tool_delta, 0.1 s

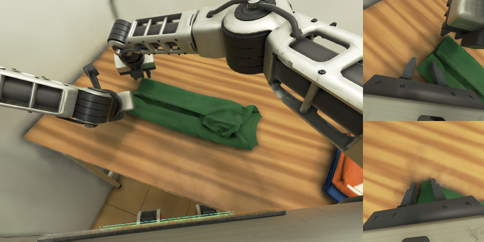R -142 412 459, -4 91 41, 98 -5 20, 37. L -188 412 336, -8 75 66, 98 -5 18, 38. Base. Head -6 57. Camera 1250, 0 84 54, 100 0 0

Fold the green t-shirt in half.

R493499515500501499500 L489499512500501499500 B500500500 E500500
